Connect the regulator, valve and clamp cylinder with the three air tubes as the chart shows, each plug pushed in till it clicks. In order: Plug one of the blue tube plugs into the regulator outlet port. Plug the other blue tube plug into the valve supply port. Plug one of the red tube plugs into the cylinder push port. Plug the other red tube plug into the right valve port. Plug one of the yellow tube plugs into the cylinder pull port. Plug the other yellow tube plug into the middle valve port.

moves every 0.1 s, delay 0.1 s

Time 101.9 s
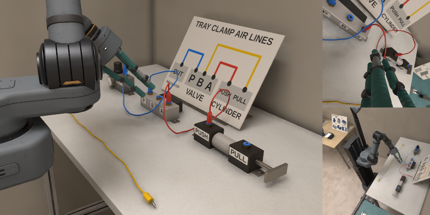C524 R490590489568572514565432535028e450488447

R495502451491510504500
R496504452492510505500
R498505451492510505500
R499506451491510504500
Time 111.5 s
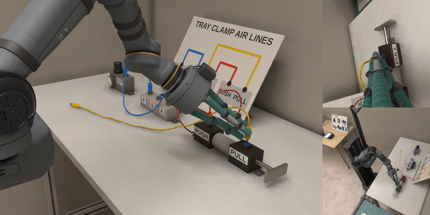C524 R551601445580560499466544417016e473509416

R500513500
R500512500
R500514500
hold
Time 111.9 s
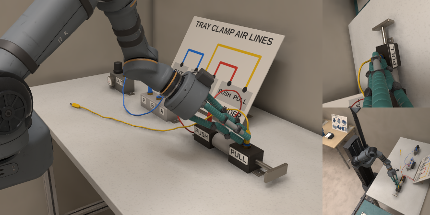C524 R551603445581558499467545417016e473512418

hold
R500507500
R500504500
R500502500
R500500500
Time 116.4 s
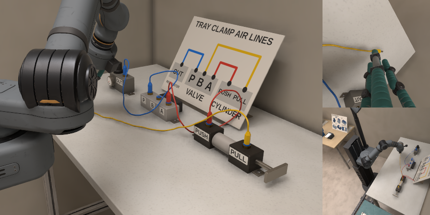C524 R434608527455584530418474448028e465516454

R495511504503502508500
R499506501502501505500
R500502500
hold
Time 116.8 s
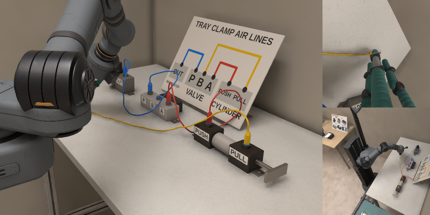C524 R433611528448579533420469449028e466521454

hold
R497505503500501500500
R494510505
R491512507
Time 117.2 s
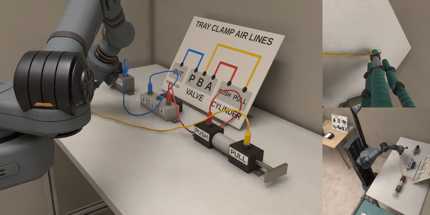C524 R432613529449579534419469450028e466521455

R491513507
R494511505500501499500
R496508503
R497505502
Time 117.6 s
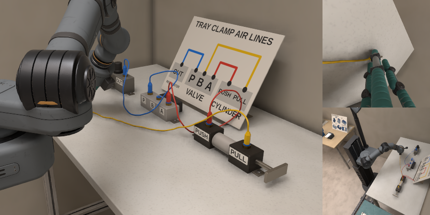C524 R429618531449579534419469450028e464525458

R499504501
R499504501500500500472
hold
hold
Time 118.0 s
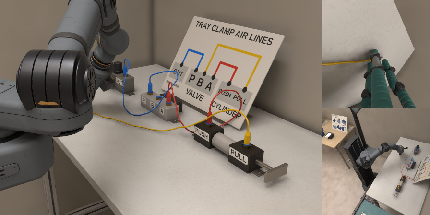C524 R429618531449579534419469450023e464526458

hold
hold
hold
hold
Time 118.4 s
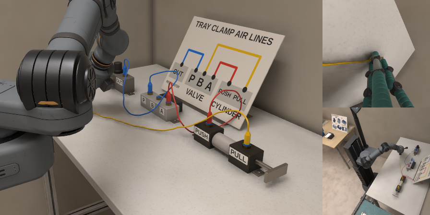C524 R429619531449579534419469450018e464526458

hold
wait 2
R499497501501498497500
R498491501501496493500
R499481500500493488500
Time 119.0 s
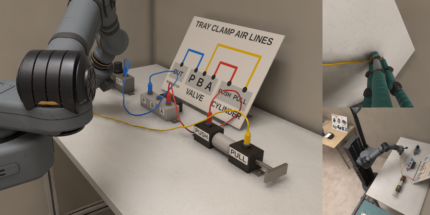C524 R428618531450580534419471449017e463525458

R501473499499491484500e487470501
R504469497499490483500e487470498
R508468495499490483500
R515470494500490483500
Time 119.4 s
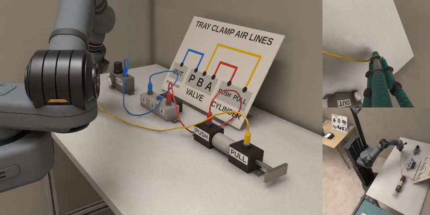C524 R429608531464588529422488439017e458514458

R520476491499491482500
R525479490499491482500
R528482489499490482500
R530486489499490483500
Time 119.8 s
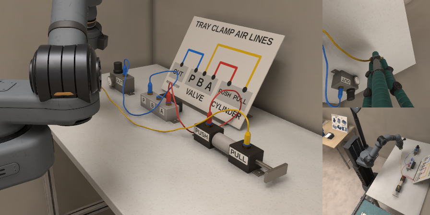C524 R437597527483595526431508428017e456504454

R532489489499491483500
R533492490500491482500
R533494490500490482500
R533495491499490482500
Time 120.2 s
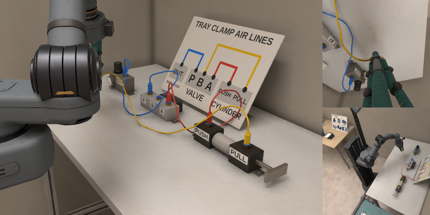C524 R450592523504596526446524419017e455499450

R534496491499490482500
R535498493500491482500
R534499494500491483500
R535500494499490483500
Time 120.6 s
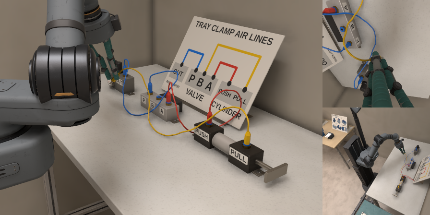C524 R466590520527592529469537413017e455498445

R535501496500490483500
R536503498500491482500
R535505500500491482500
R534508503500490483500
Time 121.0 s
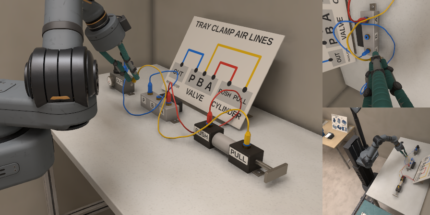C524 R480591519542584534489542410017e455499444

R532510505500490483500
R525511505500491483500
R517512505501491484500
R510511504501492486500
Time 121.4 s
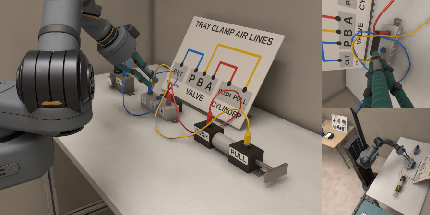C524 R494595522558569542516541410017e455508445

R505508502500494490500
R502505501500497495500
hold
hold
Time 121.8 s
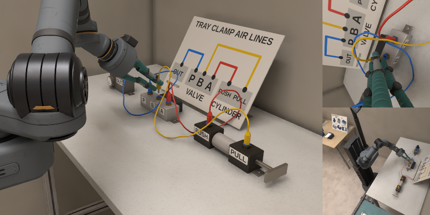C524 R496598523563561547527539412017e453512446

hold
R500503499500500499500
R501505499500500498500
R501506499500500498500
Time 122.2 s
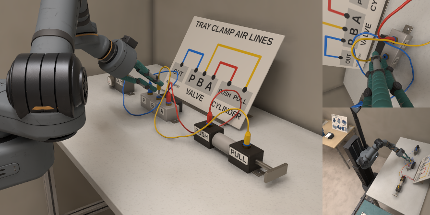C524 R496599523564561547528539412017e453512446

R500507500500500498500
R500508500
R500509500
R501511499
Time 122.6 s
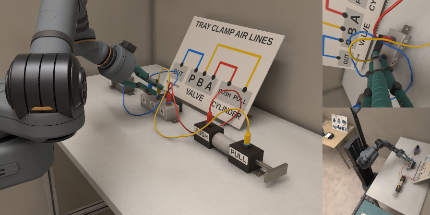C524 R496602523565559548529539413017e452515447

R501514499
R501514499
R501514499498500501500
R501513499
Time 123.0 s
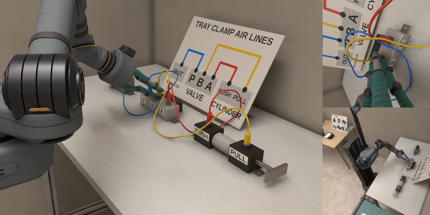C524 R496604523566558549529540413017e452518448

R501510499
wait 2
R501507499
R501505499
R501502499
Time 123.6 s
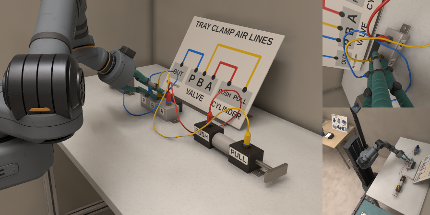C524 R496605523566558548529540413017e452519448

R501500499
hold
hold
R500500499499500500511
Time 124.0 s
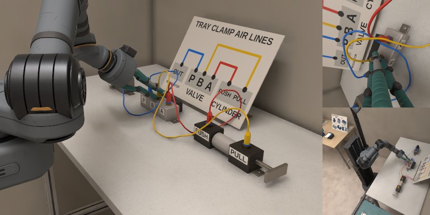C524 R496605523565559548529539412017e452517448

hold
hold
hold
R500500501
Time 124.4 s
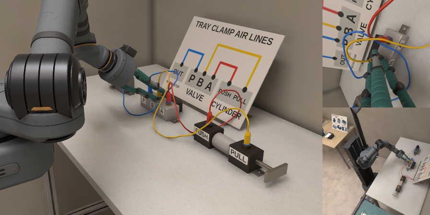C524 R496605522565560547529538412028e452517448

hold
R498498499
R495494497
R489486492
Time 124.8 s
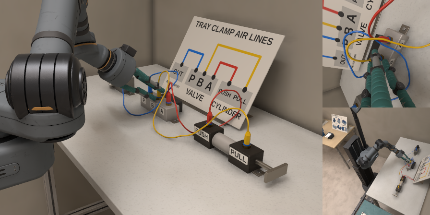C524 R495603522565560547529538412029e452516447

R481477487
R475470483
R472466482e487470481
R472466481e490467484
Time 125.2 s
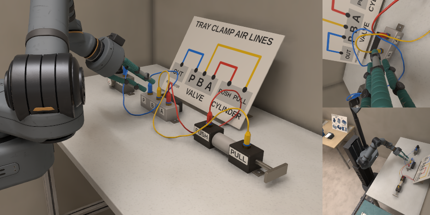C524 R487593516565560548529538412029e448509442

R472467481e492468487
R475470483500501500500e495471488
R479474485e496479490
R485481489e497487493
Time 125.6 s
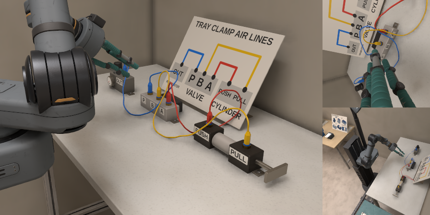C524 R476579508564560548529539413029e445495434

R490488493e498493497
R495494497e499497500
Re500499502
hold
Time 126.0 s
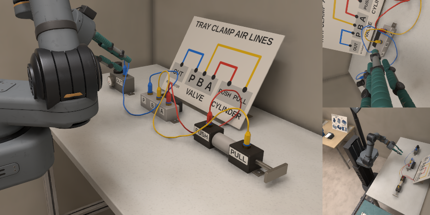C524 R472575505564560548529539412029e444491431

hold
hold
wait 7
R500500499
hold
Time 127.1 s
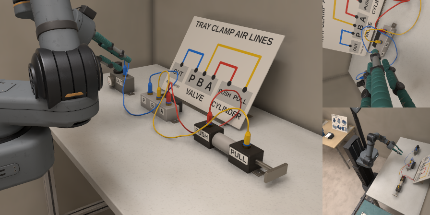C524 R472575505565560547529539412029e444491432

R500500500
hold
hold
hold
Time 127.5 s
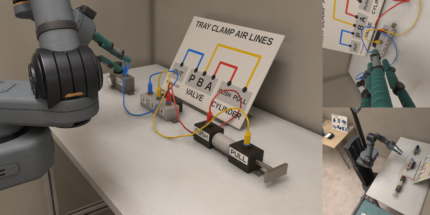C524 R472575505565560547529539412029e444491432

done
